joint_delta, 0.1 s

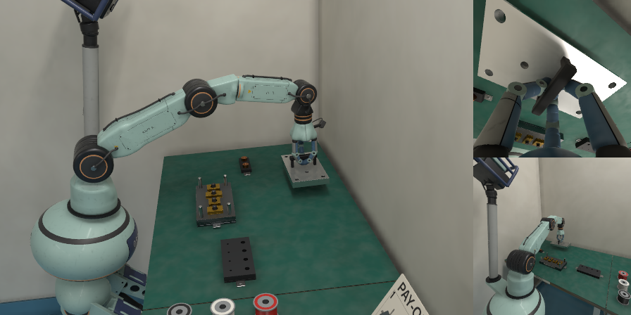R joints -12 51 40 -2 78 100, 642 136 90, -1 0 -100, 3 -100 0, 0, tips 0 -8 146, 5 4 145, -4 4 146. Torso joints 188. Base. Camera 369 -1341 817, 2 91 -42, 100 -6 -7

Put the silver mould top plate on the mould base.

R500494495500512500537t500526480i469481470m532480469 B500500500
